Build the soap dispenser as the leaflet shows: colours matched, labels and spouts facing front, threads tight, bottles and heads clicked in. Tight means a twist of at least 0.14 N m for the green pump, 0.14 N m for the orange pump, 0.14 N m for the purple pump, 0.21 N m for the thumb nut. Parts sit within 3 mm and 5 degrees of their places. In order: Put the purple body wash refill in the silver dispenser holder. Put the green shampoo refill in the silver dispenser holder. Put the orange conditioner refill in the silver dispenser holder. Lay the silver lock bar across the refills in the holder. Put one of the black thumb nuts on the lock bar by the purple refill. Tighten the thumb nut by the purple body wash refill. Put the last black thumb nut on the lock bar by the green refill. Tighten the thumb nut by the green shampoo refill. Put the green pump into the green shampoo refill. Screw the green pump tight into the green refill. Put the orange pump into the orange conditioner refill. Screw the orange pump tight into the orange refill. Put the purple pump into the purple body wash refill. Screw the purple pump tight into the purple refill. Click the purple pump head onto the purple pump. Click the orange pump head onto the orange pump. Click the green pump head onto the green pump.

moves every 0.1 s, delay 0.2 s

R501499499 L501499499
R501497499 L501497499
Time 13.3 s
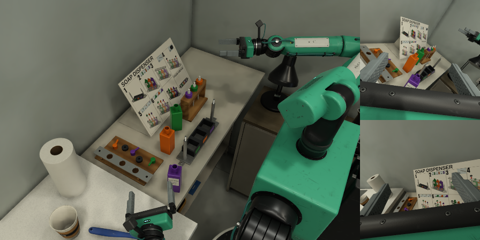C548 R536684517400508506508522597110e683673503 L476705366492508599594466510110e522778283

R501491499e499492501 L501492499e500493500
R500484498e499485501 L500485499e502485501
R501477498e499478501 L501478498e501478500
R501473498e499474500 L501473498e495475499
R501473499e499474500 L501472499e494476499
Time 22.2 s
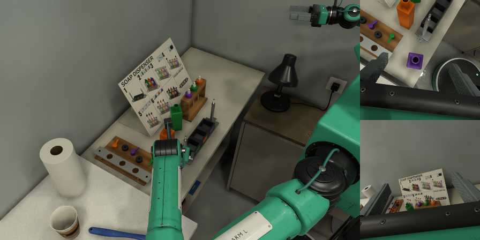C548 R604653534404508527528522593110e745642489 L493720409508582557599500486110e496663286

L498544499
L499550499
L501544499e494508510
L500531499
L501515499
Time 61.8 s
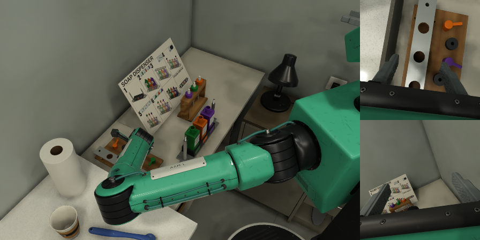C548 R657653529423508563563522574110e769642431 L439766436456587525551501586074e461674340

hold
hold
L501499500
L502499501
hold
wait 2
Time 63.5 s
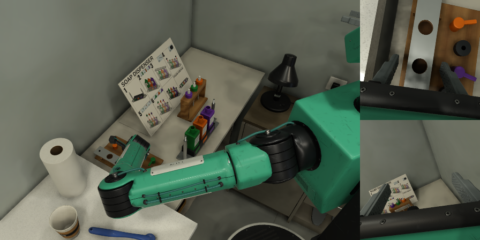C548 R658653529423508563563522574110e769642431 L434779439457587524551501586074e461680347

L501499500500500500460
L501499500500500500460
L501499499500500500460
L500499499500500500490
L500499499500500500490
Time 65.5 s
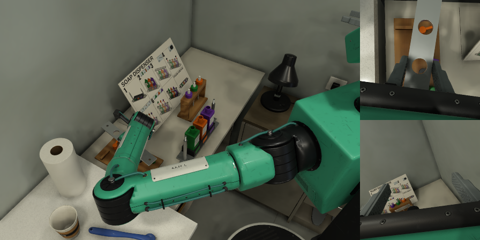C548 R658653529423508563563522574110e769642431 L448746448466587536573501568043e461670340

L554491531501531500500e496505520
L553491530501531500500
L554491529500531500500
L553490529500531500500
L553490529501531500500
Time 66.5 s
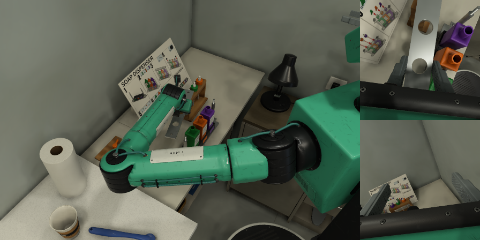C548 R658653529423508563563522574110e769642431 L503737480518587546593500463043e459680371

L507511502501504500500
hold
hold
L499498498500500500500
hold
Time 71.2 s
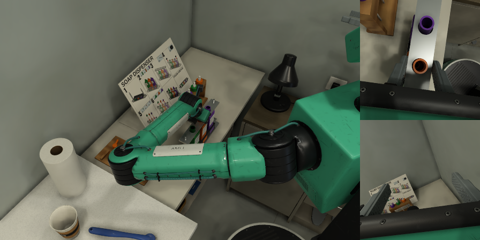C548 R658653529423508563563522574110e769642431 L520751478525587542586500449049e461687375

hold
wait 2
L499484498
L494470496499498501500
L477466489496490502500
L458474480492482504500
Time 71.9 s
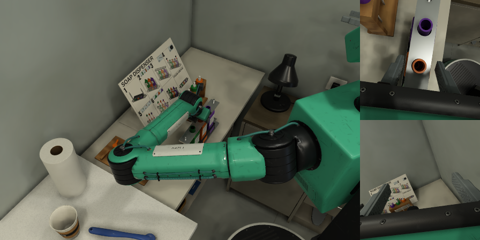C548 R658653529423508563563522574110e769642431 L519745478524587542586500450056e460684374

L444490473489476504500
L439505471488473504500
L437515469486472503500e498489479
L437516469486473501500e499490482
L438515469486473500500e500493485
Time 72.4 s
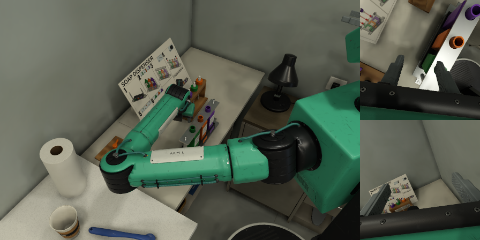C548 R658653529423508563563522574110e769642431 L492741465503595530599500489056e458677362

L439516468486472499500e500495487
L442519469487473498500
L446525471488475497497
L457537477490480497500
L470546484493486498500
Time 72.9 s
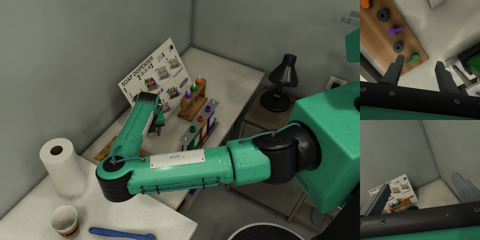C548 R658653529423508563563522574110e769642431 L461751449498600506593500536054e459675355

L485544491496493499500
L495532496499497500500
L500517499
hold
hold
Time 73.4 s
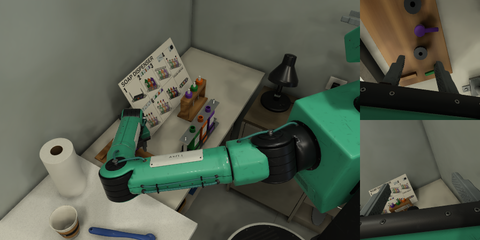C548 R657653529423508563563522574110e769642431 L453770445500600499587500549053e459680358

hold
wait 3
L500498500
hold
hold
hold
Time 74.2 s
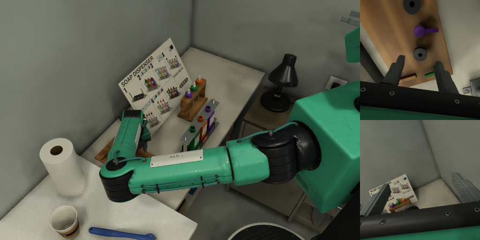C548 R658653529423508563563522574110e769642431 L453770445500600500587500549053e459680359

L501509499
L501519498
L501524498
L501522499500501500500
L501518499
L501513499
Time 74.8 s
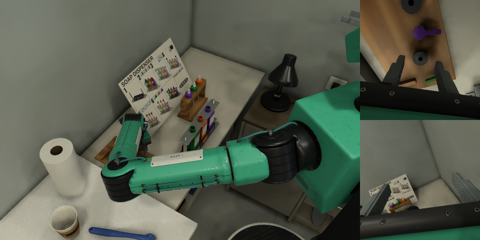C548 R658653529423508563563522574110e769642431 L453778445500600499587500549053e460684361

L500507499
hold
hold
L501499499500500500460
L501499499500500500460
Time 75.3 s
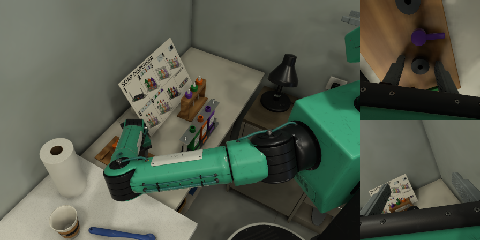C548 R658653529423508563563522574110e769642431 L453783445500600499588500548053e460686362

L501499499500500500460
L500499500500500500470
hold
hold
L501499499
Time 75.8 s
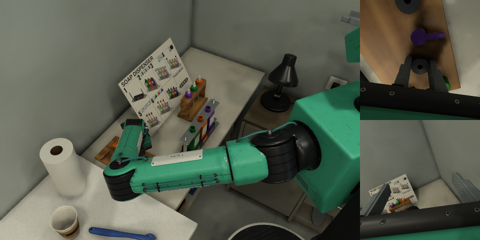C548 R658653529423508563563522574110e769642431 L453783445500600499588500548029e460686362

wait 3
L500499499
hold
hold
L501484499
L502467500500499500500
L508450505500496500500e496481494
L518444511500494500500e496481500
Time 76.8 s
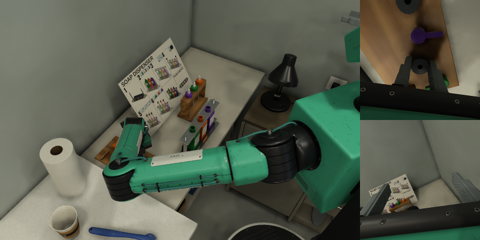C548 R657653529423508563563522574110e769642431 L453776445500600499587501548029e460683360

L531449521500489500500
L541460528500485500500
L549472535500483499500
L553481537500481499500
L555485538500481500500
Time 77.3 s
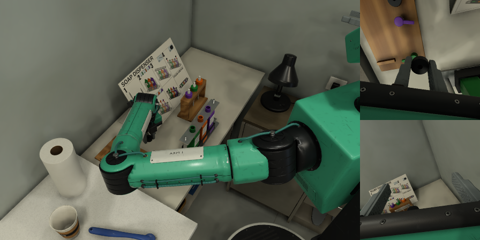C548 R658653529423508563563522574110e769642431 L470754457500600500575501566029e459679367

L554486537500481500500
L554486537500480500500
L554486537500480500500e514507551
L554486537501480500500e518505554
L554485538501480500500
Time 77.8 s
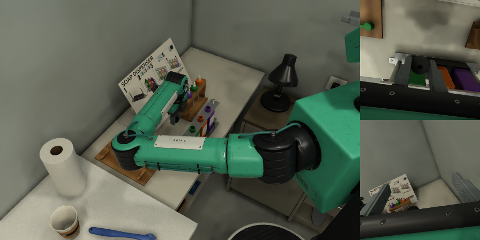C548 R658653529423508563563522574110e769642431 L498747477500600499548501588029e464684391

L553486537500481499500
L553486537501481499500
L552487536501481500500
L549489533500482500500
L535500523500487500500
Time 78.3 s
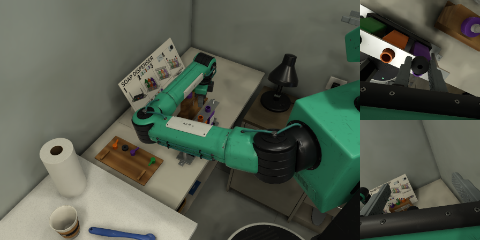C548 R658653529423508563563522574110e769642431 L526740498500600499514501599029e477687418

L519511512501493500500
L506511503501497500500
hold
L499500499
L500500499
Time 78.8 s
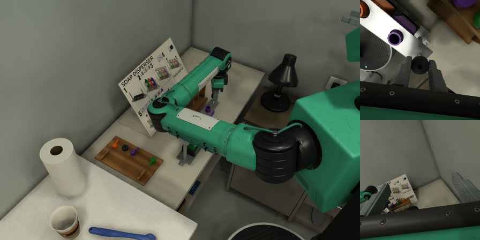C548 R658653529423508563563522574110e769642431 L536742505499600499501501600029e484689427

hold
L500501498
L499503498
L499504498500500499500
L499504499
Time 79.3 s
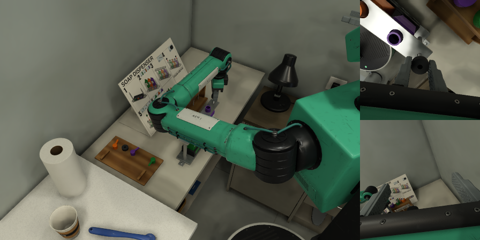C548 R658653529423508563563522574110e769642431 L536743505499600499501501600029e485690427

L499505499
L500505499
L500504498
L499504498
L499505499
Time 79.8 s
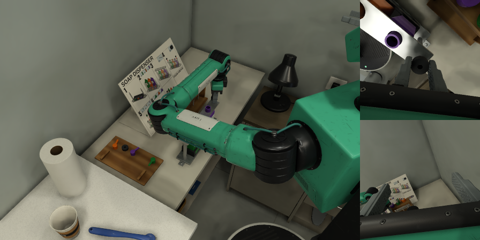C548 R658653529423508563563522574110e769642431 L536746505500600499501501600029e485691427

L499505499
L500504499
L500504499
L500504499
L500505499
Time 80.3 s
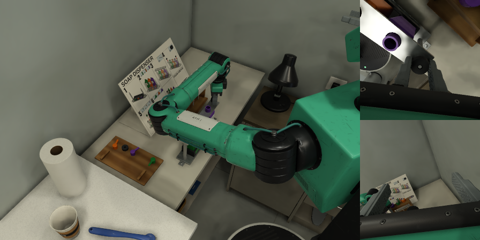C548 R658653529423508563563522574110e769642431 L536748505500600499501501600029e485692426

hold
L500499499
hold
hold
hold
